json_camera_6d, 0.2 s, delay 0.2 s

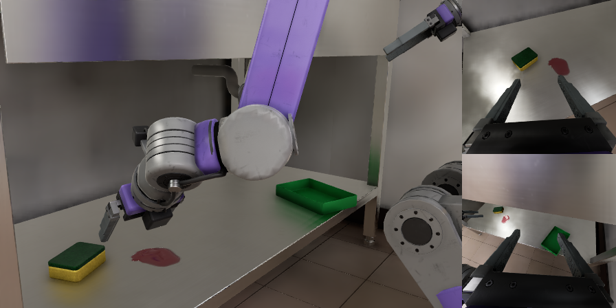R 366 -232 1011, -79 52 33, 37 -4 93, 80. L -159 117 712, -39 48 78, 83 -18 53, 80. Camera 612, 1 -97 -23
{"right": {"position": [0.366, -0.232, 1.011], "rotation": [-0.493, -0.855, 0.164, 0.371, -0.036, 0.928], "gripper": 0.080}, "left": {"position": [-0.159, 0.117, 0.712], "rotation": [-0.398, -0.855, 0.331, 0.830, -0.183, 0.526], "gripper": 0.080}}

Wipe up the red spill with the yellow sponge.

{"right": {"position": [0.366, -0.232, 1.011], "rotation": [-0.493, -0.855, 0.164, 0.371, -0.036, 0.928], "gripper": 0.080}, "left": {"position": [-0.231, 0.153, 0.768], "rotation": [-0.454, -0.828, 0.330, 0.754, -0.160, 0.637], "gripper": 0.080}}
